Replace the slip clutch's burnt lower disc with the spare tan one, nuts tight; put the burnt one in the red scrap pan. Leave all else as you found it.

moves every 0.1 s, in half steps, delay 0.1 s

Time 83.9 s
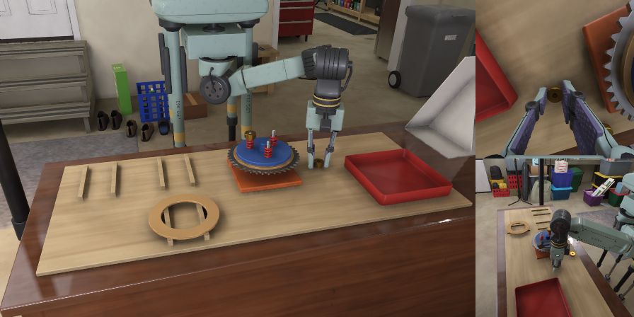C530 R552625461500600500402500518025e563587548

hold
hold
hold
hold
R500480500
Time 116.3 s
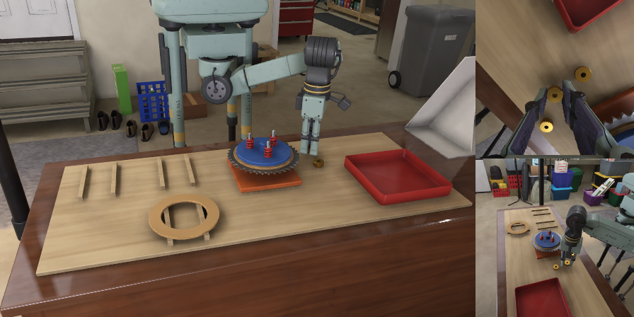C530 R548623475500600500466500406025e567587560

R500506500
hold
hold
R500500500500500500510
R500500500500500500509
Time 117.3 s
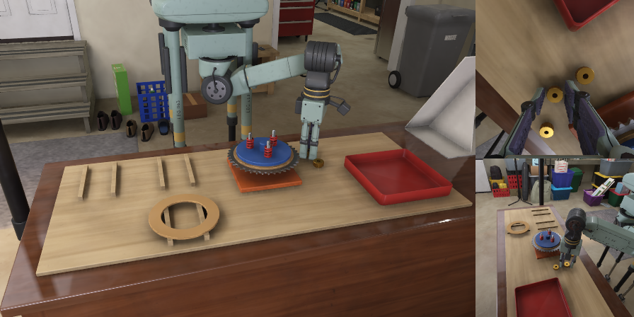C530 R548625475500600500465500406034e568589560

R498448499500506500495
R492414493500518500500
R483396482500530500500
R464398463501536498500
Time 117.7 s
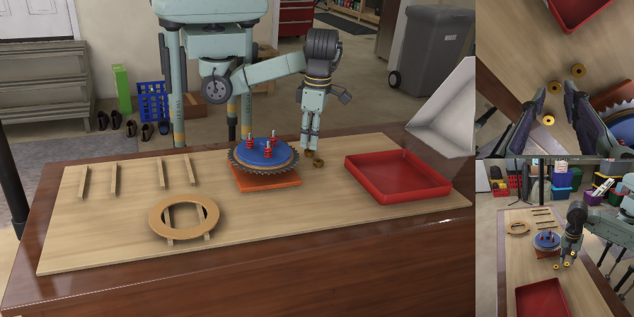C530 R547612474499600500457500410029e564581556

R443412444501538498500
R425442427500538500500
R415470418500538500500
R412490413498538499500
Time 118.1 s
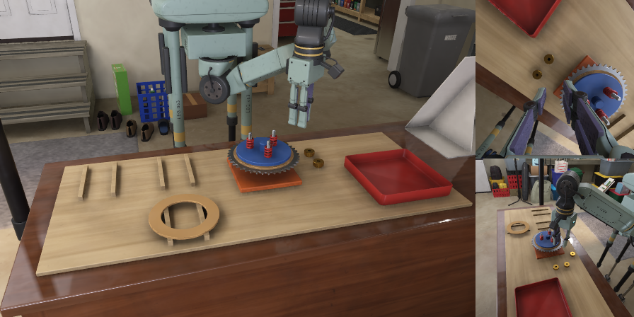C530 R537596464499600500437500422029e556575543

R418500417499536497500
R433512434498530499500
R455524456498520499500
R480536477498512499500
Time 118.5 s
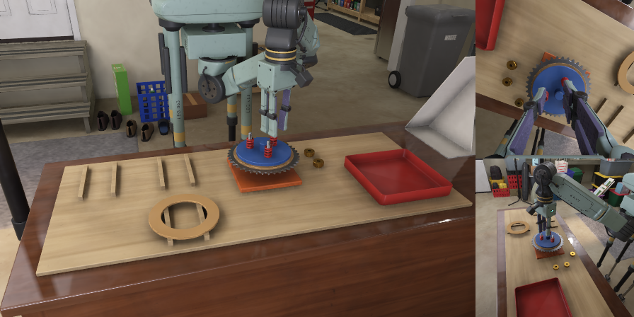C530 R520596446500600500418500442029e542575523

R492540491
R500538500
R500532500
R500524500
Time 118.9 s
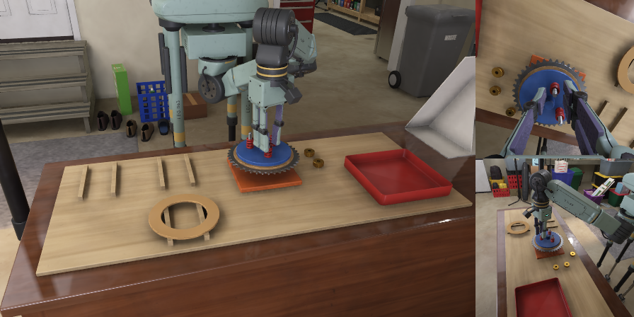C530 R518603445500600500416500445029e544578523

R500516500500500500484
hold
hold
hold
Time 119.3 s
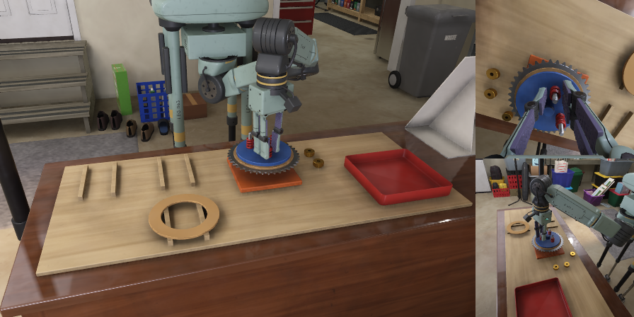C530 R518607444500600500416500445023e545579524

hold
hold
R500500500500500500495
hold
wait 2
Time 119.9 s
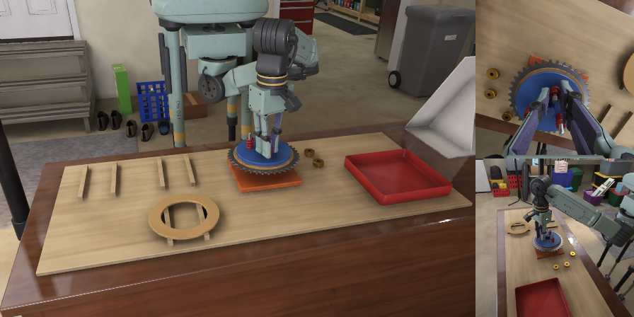C530 R518607444500600500416500445017e545579524

hold
R500480500
R500460500
R498446499
R502444501
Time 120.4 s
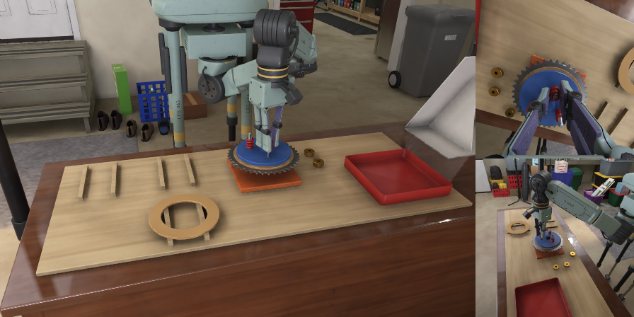C530 R518601444500600500416500445017e544577523

R514454502500508500500
R530468503500518500500
R559488504500530500500e506490514
R586502507500540500500e519496521
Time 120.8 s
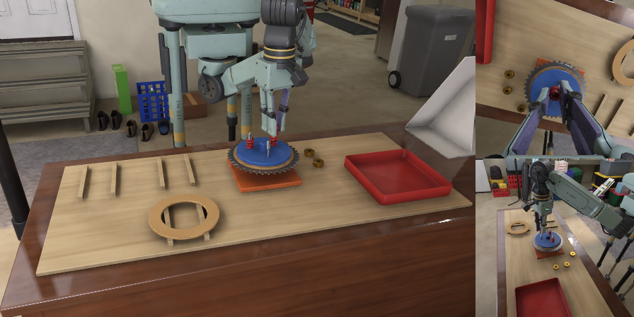C530 R524593445500600500410500456017e541573524

R603518508500546500500e529512522
R606534509500550500500
R596554508501552498500
R584572506501554498500
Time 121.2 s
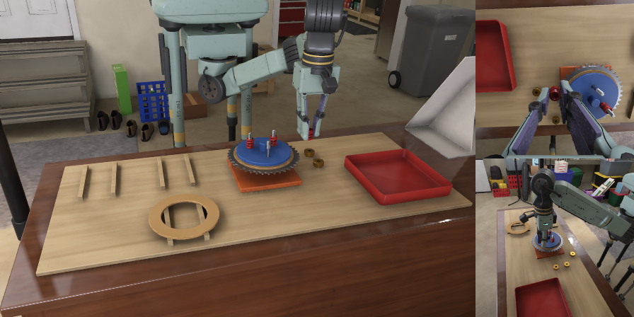C530 R543598447499600500401499485017e546575527

R561590505500554500500
R539594504500548500500
R518582502498536499500
R506564500498522499500
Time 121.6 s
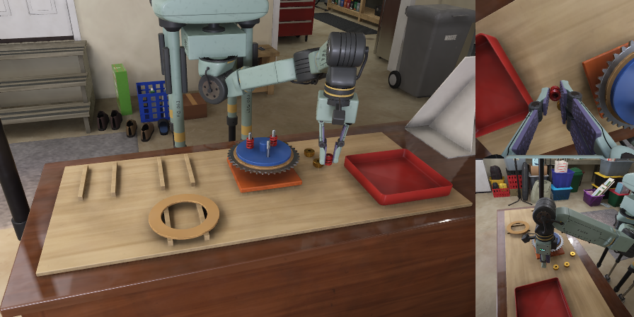C530 R555616448500600500402500522017e555585532

R500538500500510500500
R500518500
R500506500
hold
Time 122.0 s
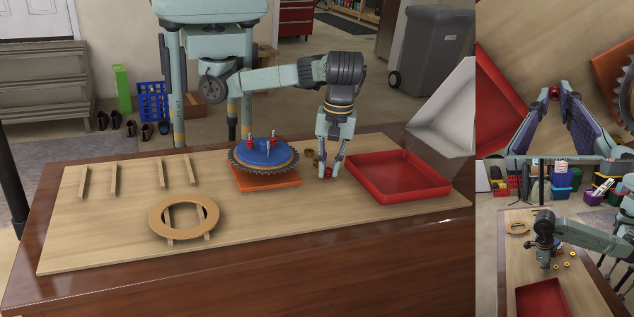C530 R555623448500600500404500528017e558590534

hold
R500500500500500500512
hold
hold
hold
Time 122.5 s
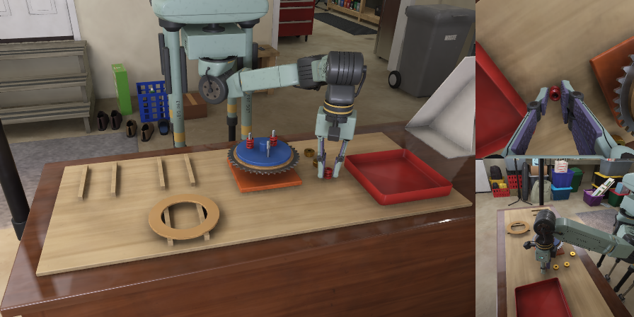C530 R555623448500600500404500528024e558590534

hold
hold
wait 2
R500480500
R498456499500504500500
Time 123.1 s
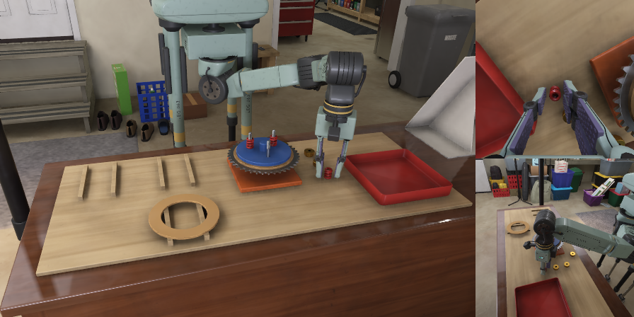C530 R555623448500600500404500528029e558590534

R493428502500518500500
R484414505500536500500
R462410513500550500500
R439418520500556500500
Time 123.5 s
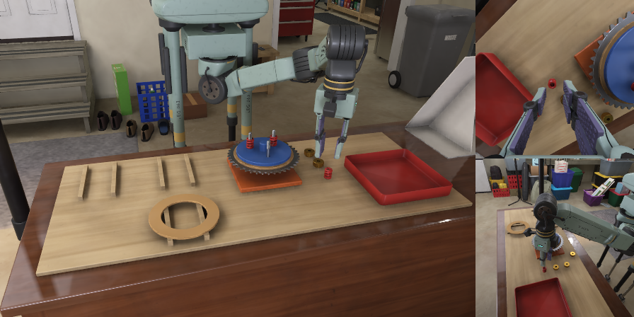C530 R553608449500600500411500545029e554584532

R418438526501558498500e485462508
R404458530501558498500e489466513
R402476531500556500500e496478511
R410492530501548503500e501494504
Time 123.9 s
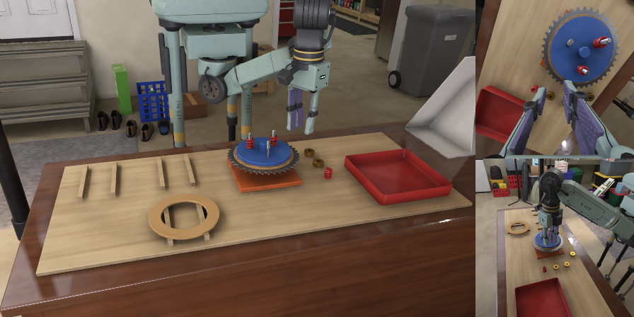C530 R535596454501600500437501578029e550576533

R434508523501538503500
R455522515502528501500
R479534506502516501500
R494540500
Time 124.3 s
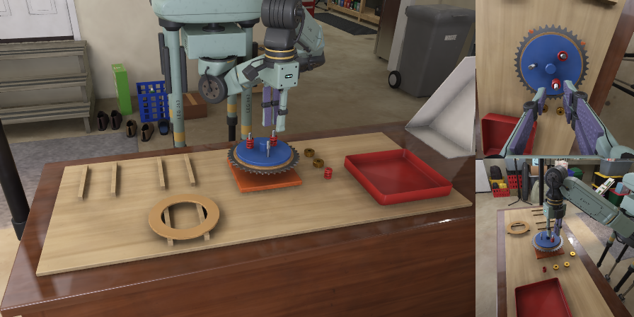C530 R522599458501600500460500592029e552577534

R500538500
R502532501
R500524500
R500514500499500502484
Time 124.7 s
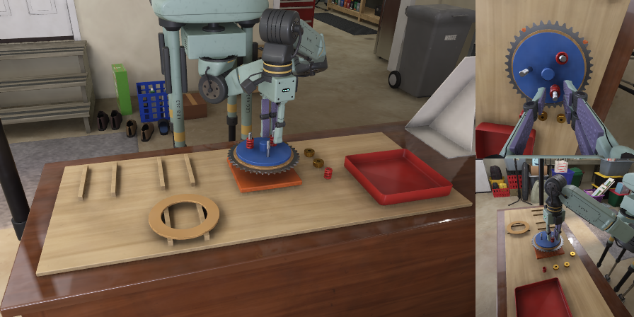C530 R522606458500600500460500592029e554580534

R500508500
R502502501500500500500
hold
hold
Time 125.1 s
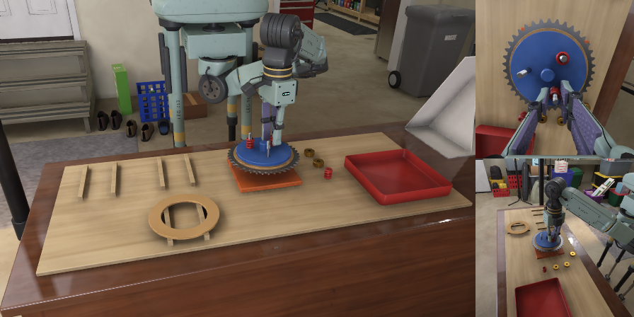C530 R522607458500600500460500592018e555581535

hold
R500500500500500500494
hold
hold
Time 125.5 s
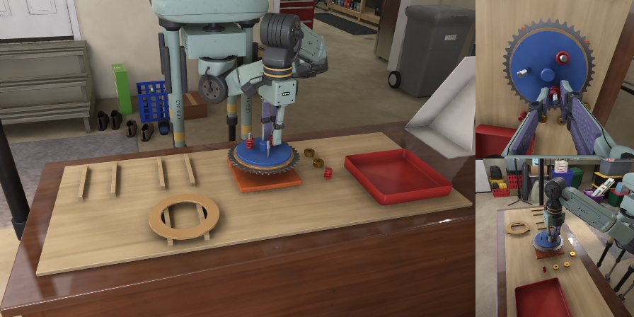C530 R522607458500600500460500592017e554581535

R500480500
R500460500
R498446499
R499442502
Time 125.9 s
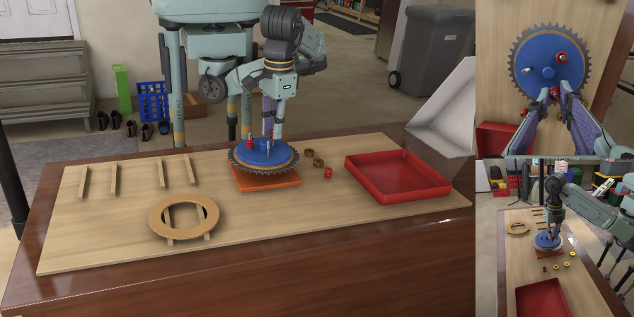C530 R522600458500600500460500592017e552577534

R509452511500502500500e489472509
R519468525500504500500e502476528
R539488548500506500500e523488552
R552502567500508500500e541504570
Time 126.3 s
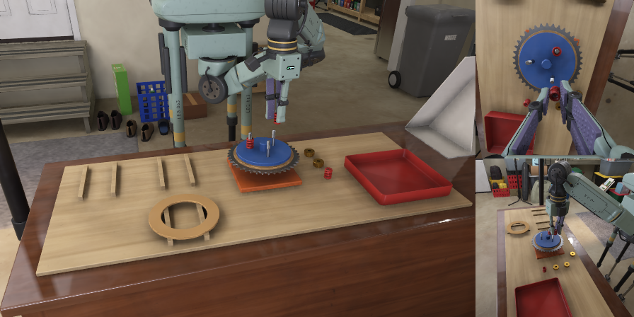C530 R525593462500600500462500593017e551573536

R566518582500508500500e553518584
R565532584502510501500e551530588
R561554578502510501500e545528594
R554572568502510501500e536526591
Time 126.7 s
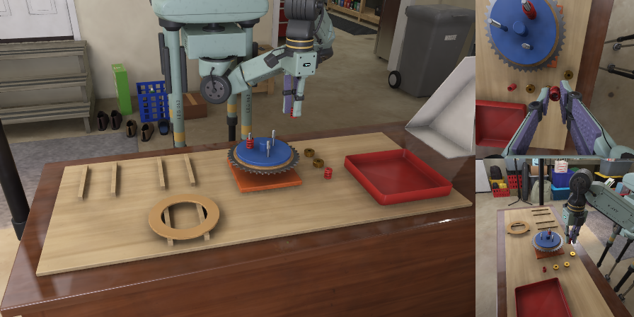C530 R538598479500600499468501595017e561576553

R538588550502510501500e530538569
R525594533502510501500e523536554
R512584514502508501500e511516539
R504564506e505508523
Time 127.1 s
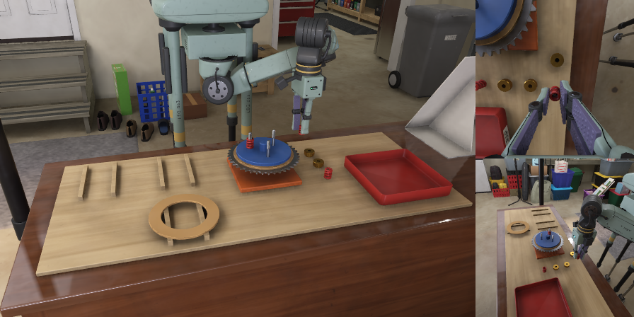C530 R545618488500600500476500597017e568584571

R501538503500502500500
R500520500
hold
hold
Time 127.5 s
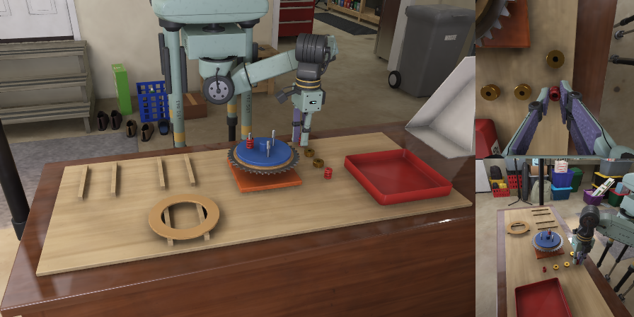C530 R545623489500600500476500597017e568585573

R500500500
hold
R500500500500500500511
R500500500
hold
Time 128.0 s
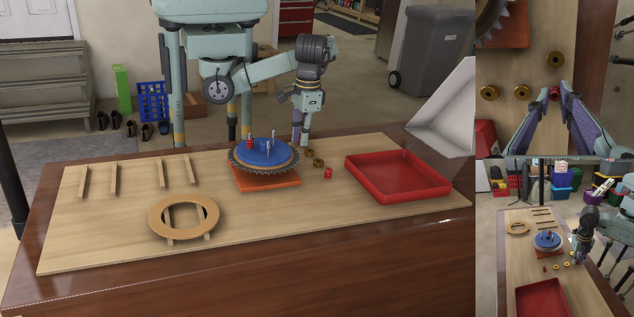C530 R545623489500600500476500597020e568585573

hold
hold
hold
R500478500
R498454499
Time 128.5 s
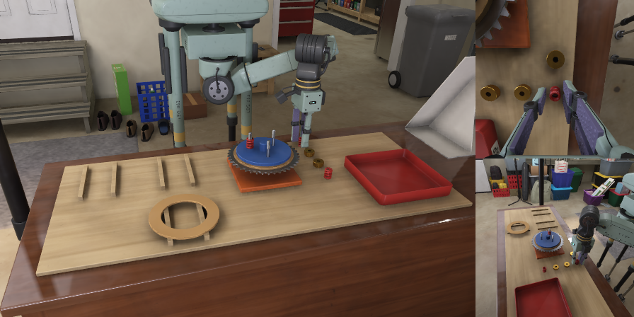C530 R545623489500600500476500597028e568585572

R492430493498502499500
R483418486500506500500
R464416467500508500500
R444424451500510500500
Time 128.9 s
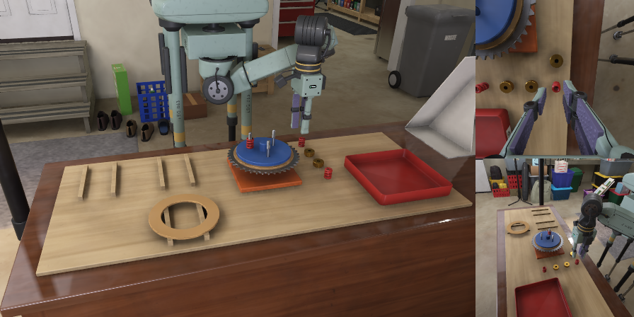C530 R544610487500600500478500598028e565579569

R428442437500510500500
R420460430500510500500
R415476424500508500500
R413484424500508500500
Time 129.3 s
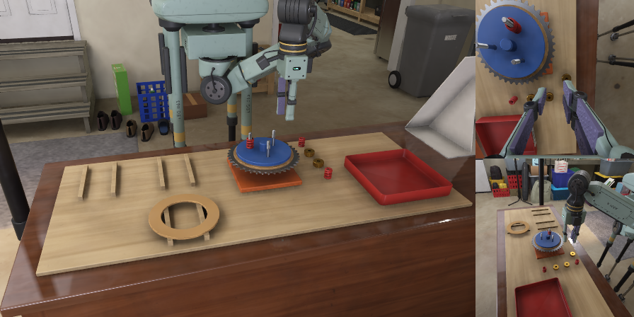C530 R530597475500600500485500599028e558571553

R417492425498510499500
R423498431498510499500
R441510447498506499500
R462522467498504499500
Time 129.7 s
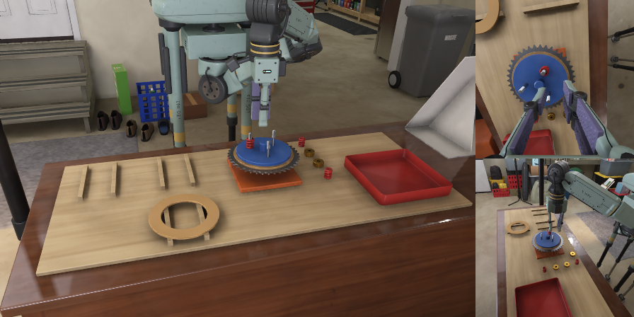C530 R513595459500600501492499600028e547569535

R482534484
R496538494
R501538498e515510507
R502532501
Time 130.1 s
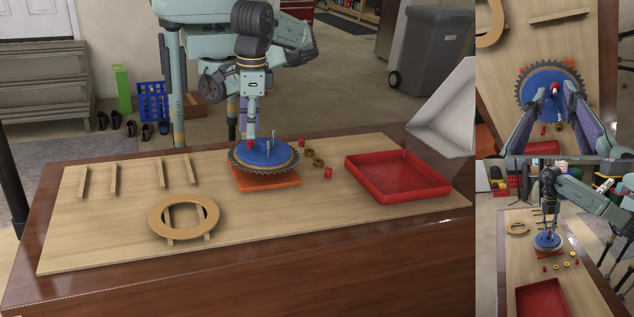C530 R507601455500600500494500600028e545571530

R500524500
R500516500500500500484
hold
hold
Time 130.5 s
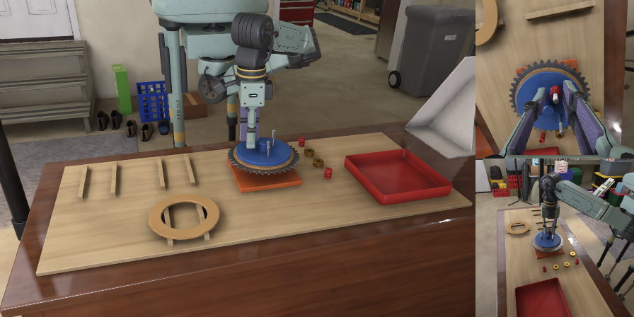C530 R508606455500600500494500600028e547572531

hold
hold
hold
R500500500499500502494
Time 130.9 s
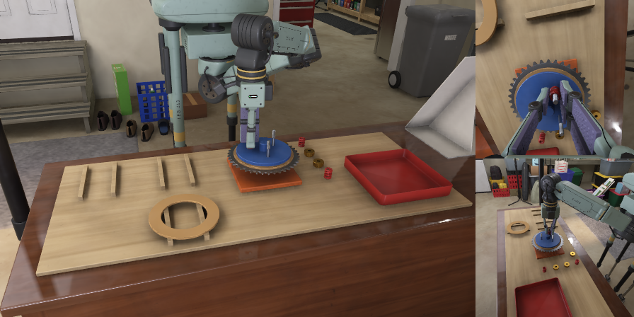C530 R508607455501600500494500600018e547572531

hold
R500500500500500500500
hold
hold
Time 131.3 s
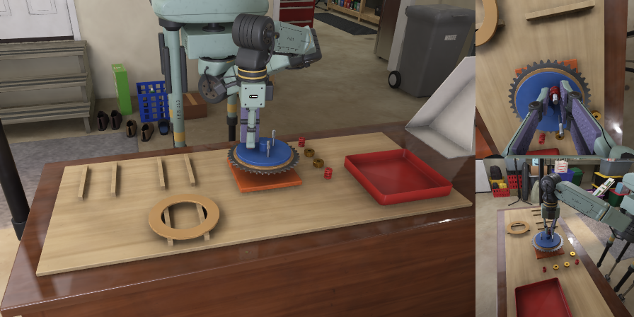C530 R508607455500600500494500600017e547573531

hold
hold
R500480500
R500460500
R500446500
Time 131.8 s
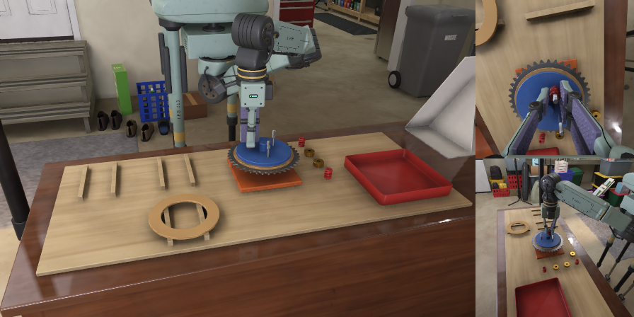C530 R508605455500600500494500600017e547572531

R502442501
R517454507
R537470516
R569486528
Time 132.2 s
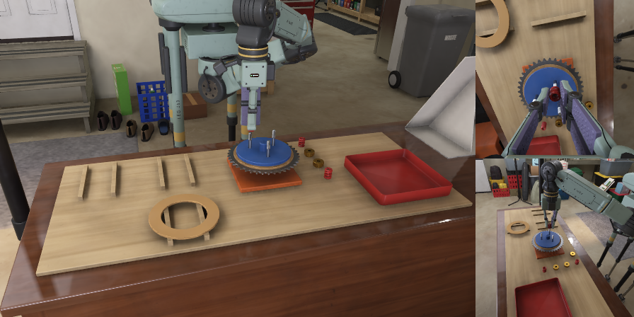C530 R509594455500600500494500600017e543568531

R593496538
R609508546
R613514547
R613522547
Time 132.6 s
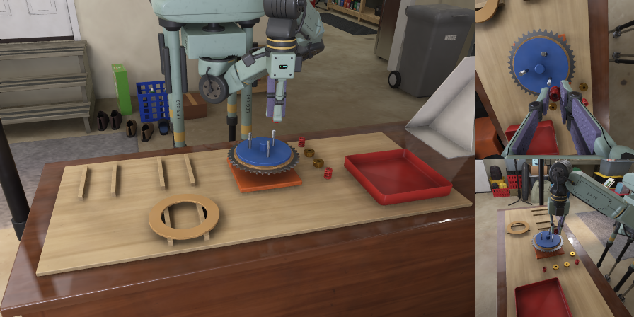C530 R526593463500600499494501600017e551569541

R609530546
R604546544
R597562540e536536558
R576580531
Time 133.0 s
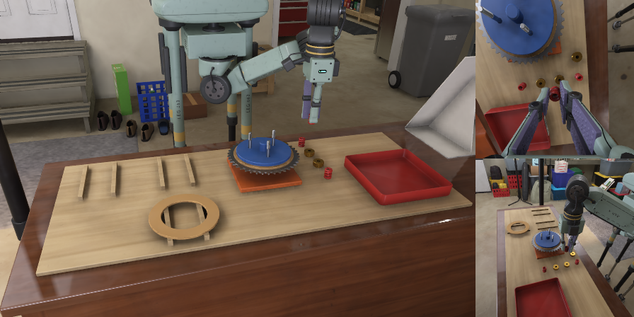C530 R549600473500600500494500600017e561576555

R555592524
R531588514
R511568504
R502540501
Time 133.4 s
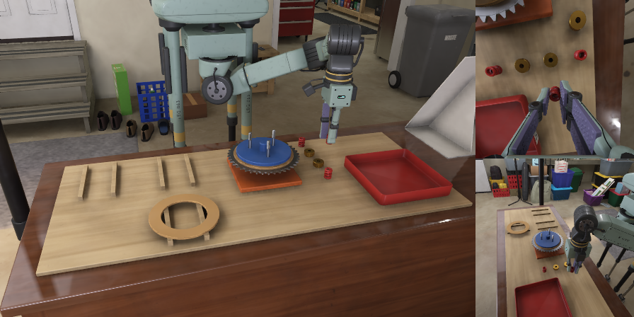C530 R562617478500600500494500600017e567585564

R500522500
hold
hold
hold
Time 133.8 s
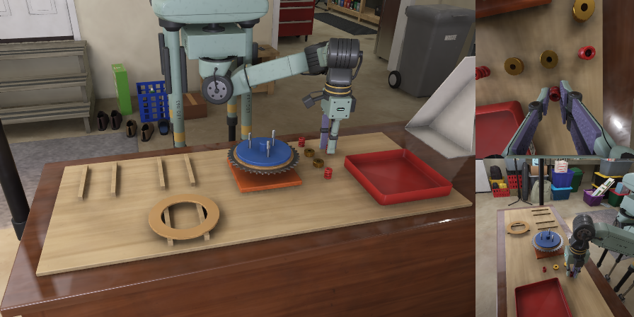C530 R562623478500600500494500600017e568588565

R500500500500500500512
hold
hold
hold
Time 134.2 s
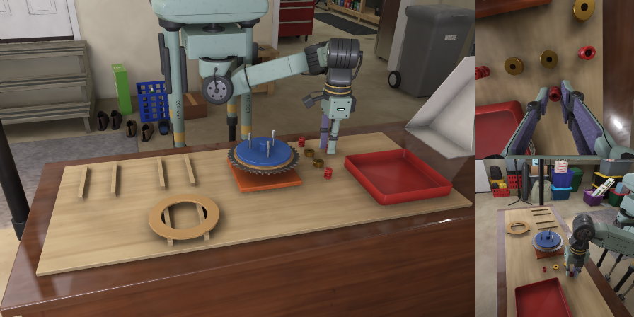C530 R562623478500600500494500600025e568588565

hold
hold
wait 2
R500478500
R498452499500502500500
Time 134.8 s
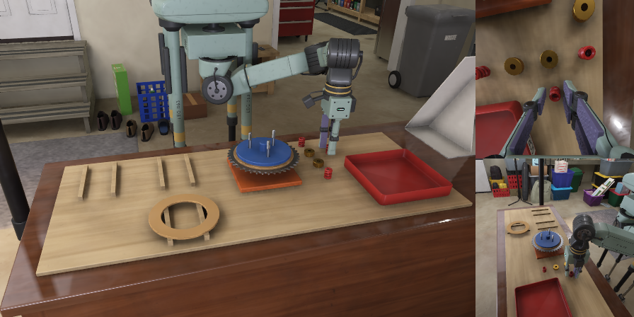C530 R562622478500600500494500600029e568587564

R489426494500516500500
R476414488500530500500
R454416475500538500500
R430428463500544500500
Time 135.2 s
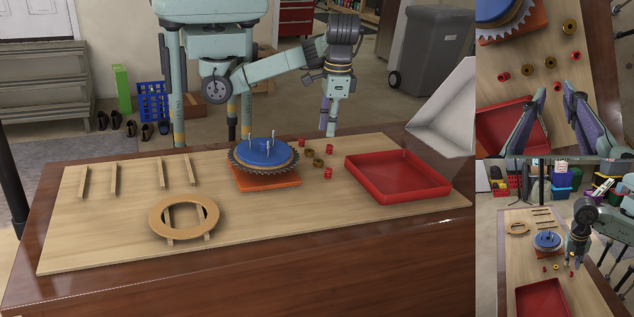C530 R559607476500600500508500600029e565582561

R410446452501546498500
R403462448501546498500
R394474443500546500500
R398484444500544500500
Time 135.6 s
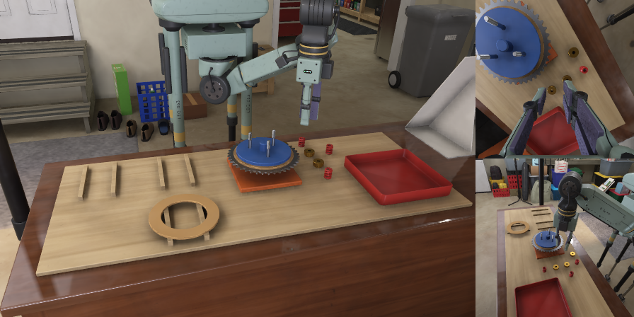C530 R540596466500600500540500591029e558576547

R398492444500546500500
R407498451500542500500
R428510462499534502500
R455522475497522501500
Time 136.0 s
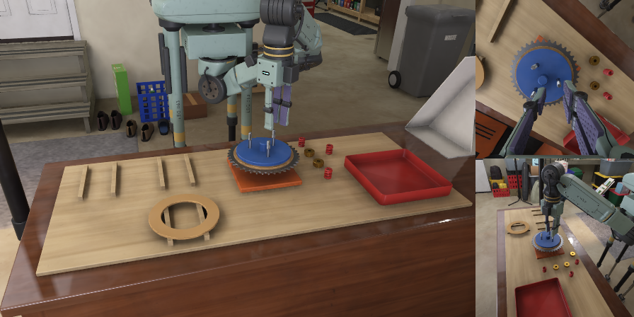C530 R518595454500600501569499573029e547575529

R479538487497512501500
R493548496
R500550500500500500500
R502544501
